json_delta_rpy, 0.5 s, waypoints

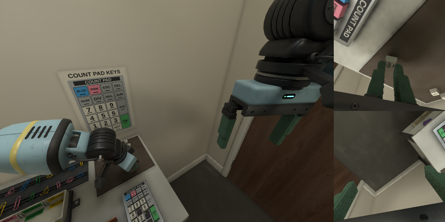R 385 -197 305, 0 0 -100, 0 100 0, 110. L 532 108 44, 30 -22 -93, 60 80 1, 15. Base. Camera 225 -8 471, 87 -8 -49, -9 -100 0

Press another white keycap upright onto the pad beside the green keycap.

{"right": {"position": {"x": 0.1, "y": -0.2, "z": 0.0}}, "left": {"position": {"x": -39.1, "y": -16.7, "z": 19.4}, "rotation": {"roll": -0.2, "pitch": 0.0, "yaw": 39.2}, "grip": 0.11}, "base": {"forward": -0.1, "left": -0.2, "turn_left": 0.0}}
